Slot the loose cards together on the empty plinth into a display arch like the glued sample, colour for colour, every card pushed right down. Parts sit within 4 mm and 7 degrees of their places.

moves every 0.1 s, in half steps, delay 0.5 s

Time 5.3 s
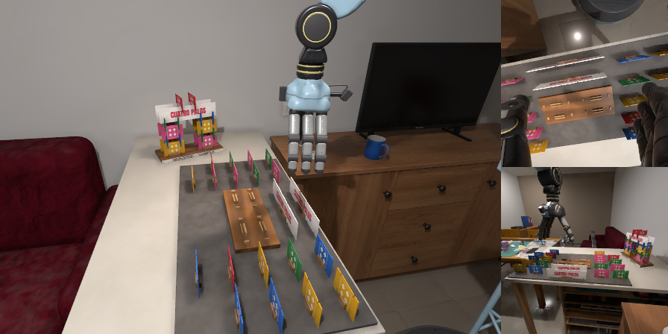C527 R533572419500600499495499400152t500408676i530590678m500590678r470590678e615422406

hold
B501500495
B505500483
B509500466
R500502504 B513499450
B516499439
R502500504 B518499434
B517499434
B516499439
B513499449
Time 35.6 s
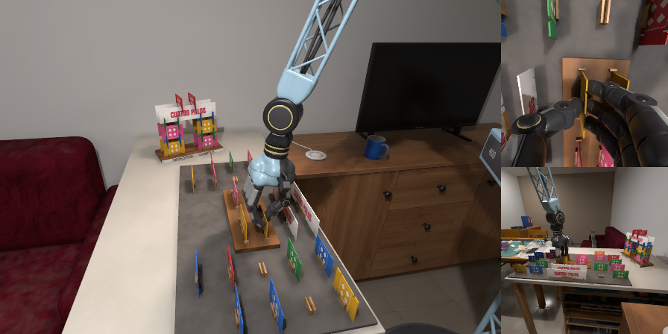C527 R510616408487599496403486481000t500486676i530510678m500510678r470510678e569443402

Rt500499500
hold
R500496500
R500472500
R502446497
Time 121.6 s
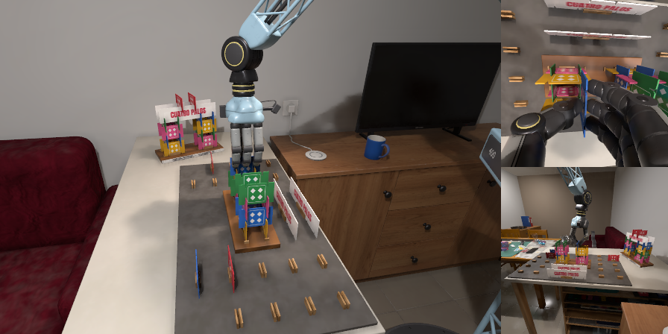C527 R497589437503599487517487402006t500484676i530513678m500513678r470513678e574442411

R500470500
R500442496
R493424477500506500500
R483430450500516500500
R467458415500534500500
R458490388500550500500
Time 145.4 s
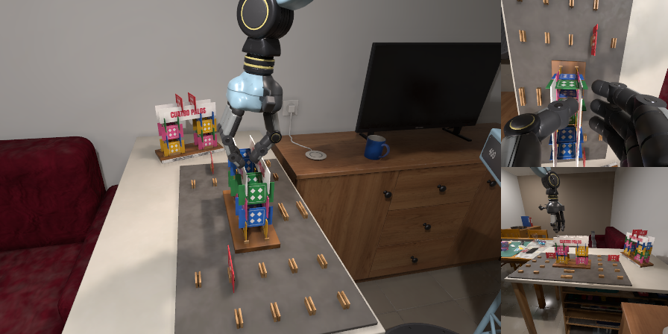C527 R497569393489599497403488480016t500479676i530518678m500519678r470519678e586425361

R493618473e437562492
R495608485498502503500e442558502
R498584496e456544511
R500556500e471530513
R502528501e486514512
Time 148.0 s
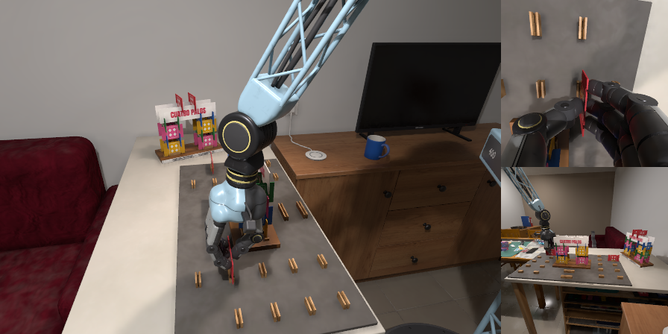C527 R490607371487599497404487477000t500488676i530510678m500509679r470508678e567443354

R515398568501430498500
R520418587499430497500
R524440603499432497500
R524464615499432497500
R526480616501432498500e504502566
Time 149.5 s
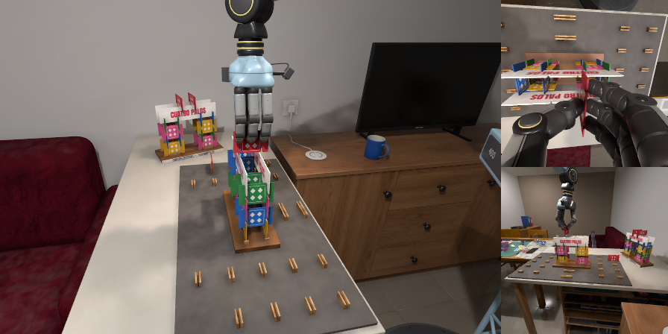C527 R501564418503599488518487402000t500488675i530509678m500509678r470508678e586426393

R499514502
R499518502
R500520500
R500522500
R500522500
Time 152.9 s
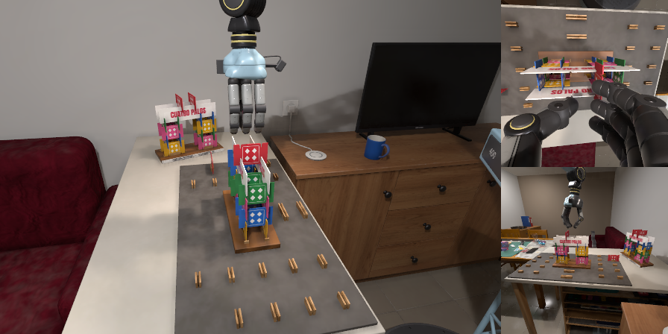C527 R494560433502599487507487401017t500479676i530518678m500519678r470518678e582430399

R452546614502558501500
R452552609502558501500
R455558606502558504500
R458568601502558504500
R460578593502558504500
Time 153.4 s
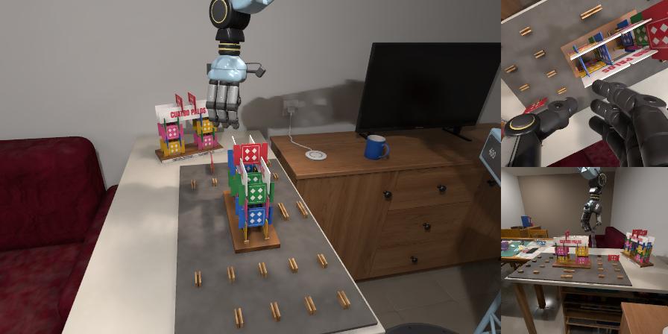C527 R482569462496599487461486409017t500479676i530518678m500519678r470518678e569447410

R464592583502558501500e459606536
R468600572502556501500e463606529
R476604551503552502500
R484600535502546504500
R491580515502534504500
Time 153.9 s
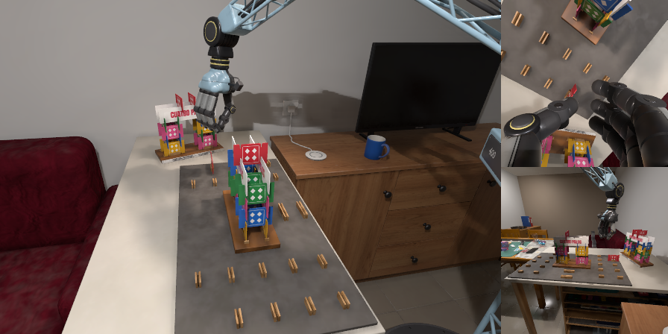C527 R471585488490599491421487440017t500479676i530518678m500519678r470518678e558470423

R495556509502522501500
R499528502502510501500
hold
hold
hold
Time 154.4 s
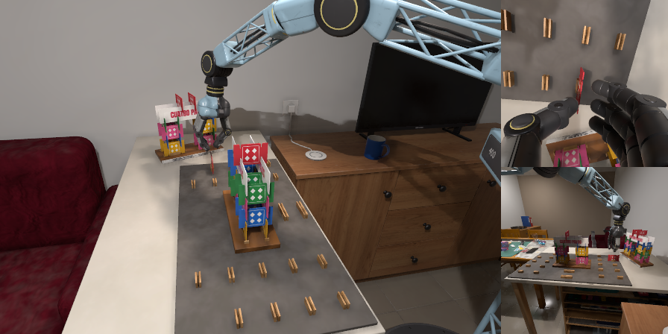C527 R466609500488599496404487477017t500479676i530518678m500519678r470518678e551493429

hold
R501518498t500504500i500497500m500496500r500496500
R503536499t500505500i500495500m500494500r500495500
R503544499t500505500r500495500
R500534500t500505500i500495500m500494500r500495500
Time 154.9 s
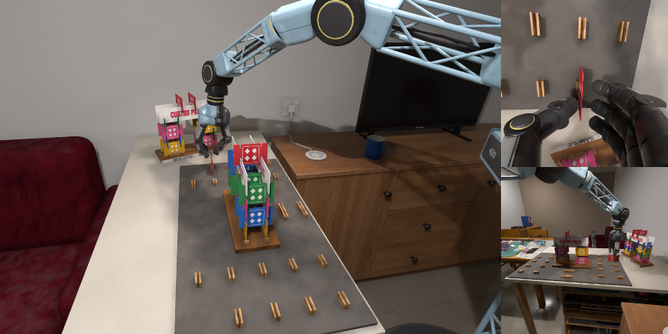C527 R465612501487599497403487481017t500479676i530518678m500519678r470518678e550495429

R501518498t500505500i500495500m500494500r500495500
R500508500t500505500i500495500m500494500r500495500
Rt500505500i500495500r500495500
R500496500t500502499i500499499r500499499
R501472498t500506497i500498498m500496497r500497498
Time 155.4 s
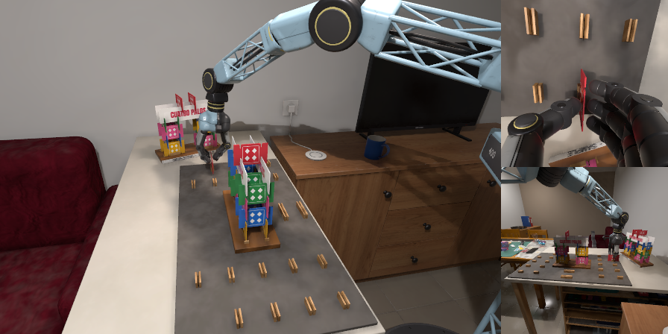C527 R466619501488599497403487481006t500484676i530514678m500513679r470513678e549499430

R502444497t500510495i500496497m500494496r500495497
R507408488500492500500t500511495i500495498m500493497e510434480
R513388475500482500500r500495498e517414473
R520382456500466500500e525396466
R529388440500454500500m500493497e531392465
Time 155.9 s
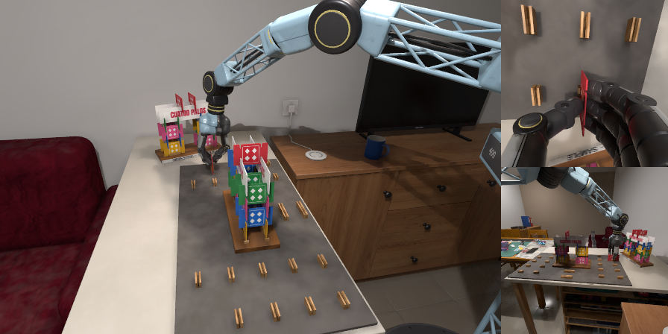C527 R466619500487599497403487481000t500487676i530510678m500509679r470509678e549498430

R536398428499444497500
R540406419499440497500
R542414411499438497500
R543420407499438497500
R545426403499438497500
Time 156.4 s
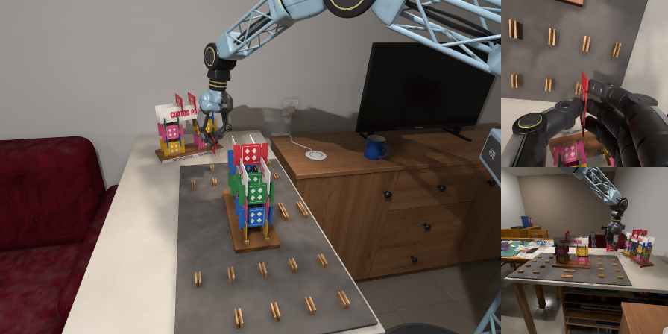C527 R470593493487599495409486461000t500488675i530509677m500509678r470509678e555475423

R547430400499438497500
R549434396499438497500e551424454
R550438395498440496500e551430451
R549450392498440496500
R549462392499440497500
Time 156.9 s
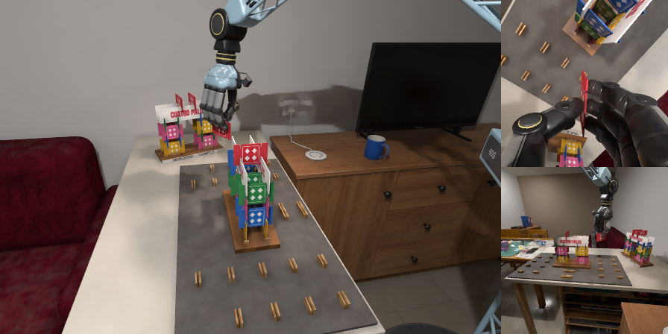C527 R479573473491599491437487423000t500488675i530509677m500508678r470509678e565454415

R547488400499442497500
R538516413499448497500
R523538446499462497500
R510540476499476497500
R504526493498488499500
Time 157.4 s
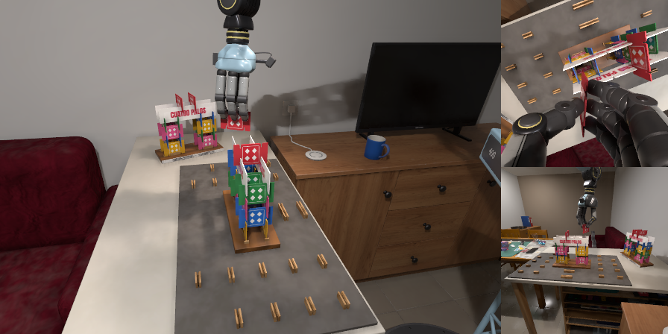C527 R491558447497599488484487402000t500488675i530509677m500508678r470509678e579434403

R501510498
hold
hold
hold
R500504500
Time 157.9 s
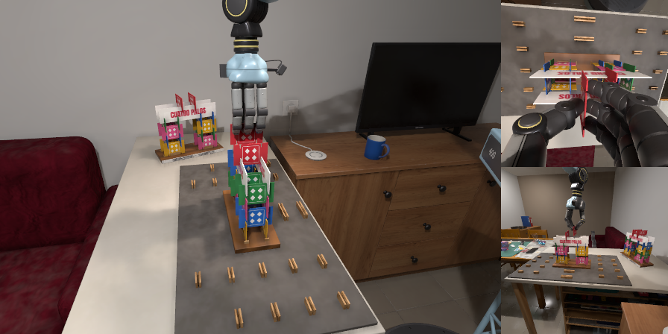C527 R498563432503599488518488402000t500488675i530509677m500508678r470509678e584429399

R502508501
R501514503
R499516502
R500520500
R501522498
R500522500
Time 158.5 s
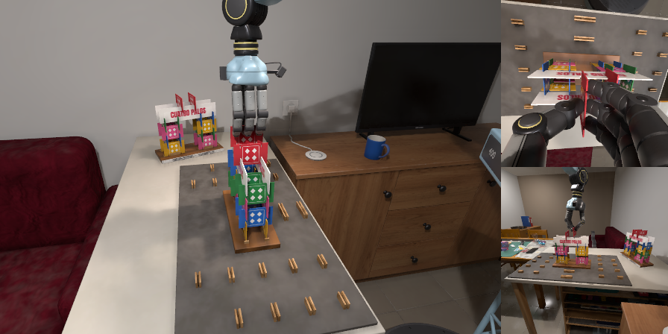C527 R498564432503599488519487403000t500488675i530509677m500508678r470509678e583430399

R500520500
R500514500
hold
hold
hold
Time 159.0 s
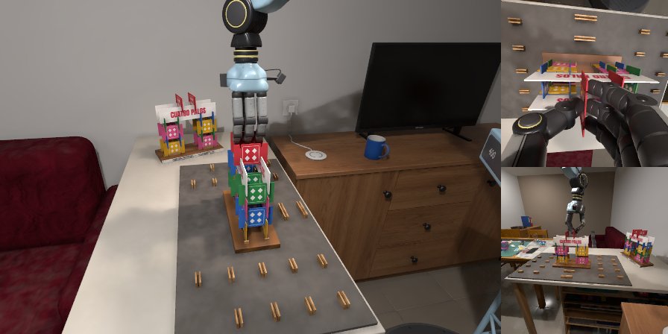C527 R499569432503599488519487403000t500488675i530509677m500508678r470509678e581432400

hold
Rt500506497i500497499m500496498r500497499
Rt500501500i500499500m500499500r500499500
Rt500499500i500501500m500501500r500501500
hold
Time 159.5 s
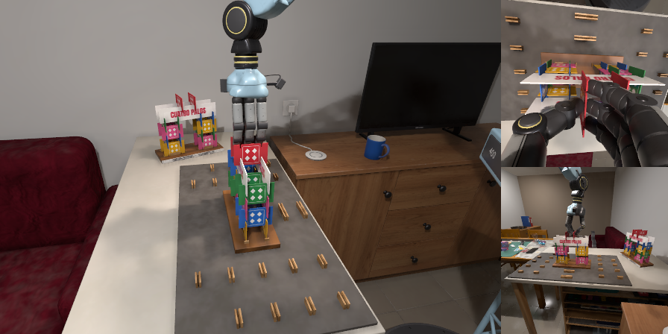C527 R498571432502599488519487403000t500488675i530509677m500508678r470509678e581432401

Rt500499500i500501500m500501500r500501500
Rt500499500i500502500m500501500r500501500
Rt500496500i500504500m500504500r500504500
Rt500492500i500507500m500508500r500508500
Rt500493500
Rt500496500
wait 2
